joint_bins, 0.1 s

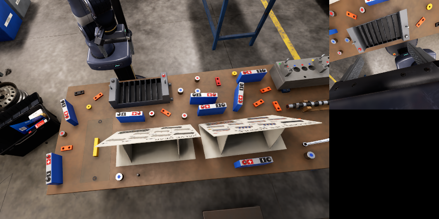R joints -32 11 83 0 86 32, 377 197 1218, 0 0 -100, 0 -100 0, 110. Torso joints 578. Base. Camera 949 380 1756, -44 -2 -90, 10 99 -7

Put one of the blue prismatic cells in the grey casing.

128 128 128 128 128 128 255 128 142 140 128
